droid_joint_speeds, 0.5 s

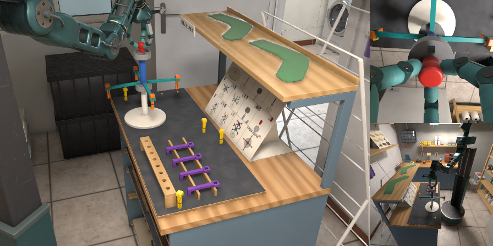R joints -6 54 75 9 -90 170, 666 83 349, 0 0 -100, -94 -33 0, 25, tips 0 -22 152, 18 10 152, -17 10 151. Torso joints 838. Base. Camera -534 -722 834, 77 39 -51, 46 -89 1

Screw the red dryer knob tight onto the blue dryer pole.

[0.14, 0.18, -0.41, 0.86, -0.27, -1.27, 0.82, 0.000, -0.004, 0.001, 0.005, 0.003, 0.001, -0.004, 0.002, 0.001, 0.000, 0.000, 0.000, 0.000]
